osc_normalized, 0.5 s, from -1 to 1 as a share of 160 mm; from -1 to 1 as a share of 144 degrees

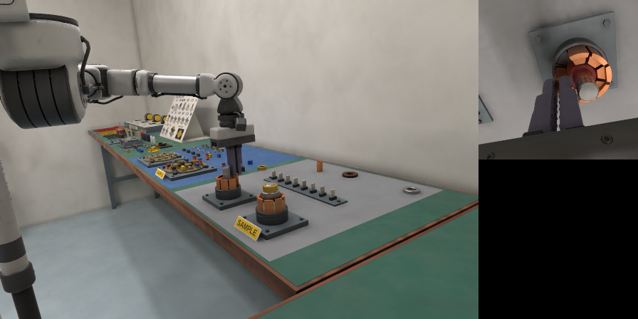R 641 128 77, -1 0 -100, -100 0 1, 5. Base. Camera 240 -616 305, 47 85 -23, 86 -50 -8

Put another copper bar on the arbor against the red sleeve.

[0.000, 0.007, -0.026, 0.000, 0.000, 0.000, 1.00, 0.000, 0.000, 0.000]
